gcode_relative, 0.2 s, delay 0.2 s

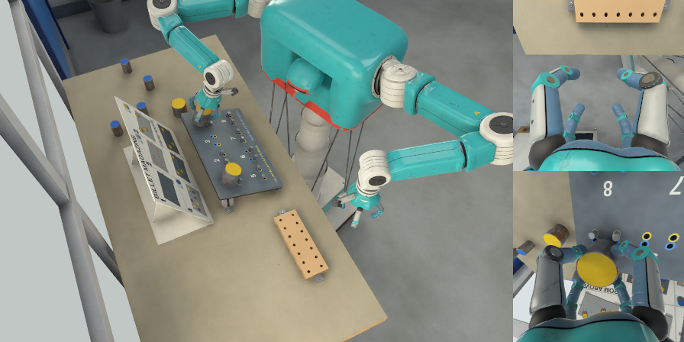R 371 -220 153, 17 -29 -94, 92 40 4, 50, tips 0 -31 122, 31 0 122, 0 32 122, -31 0 122. L 324 401 215, 0 1 -100, 43 -90 -1, 70, tips 0 42 123, 42 0 123, 0 -42 123, -42 0 123. Base. Camera 926 605 1303, -38 -38 -84, -71 70 0

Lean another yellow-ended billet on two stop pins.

T1 G91 G1 X-2.7 Y1.0 Z-3.7 A0.0 B0.0 C0.0 S35.5
T2 G91 G1 X0.0 Y0.0 Z0.0 A0.0 B0.0 C0.0 S69.8
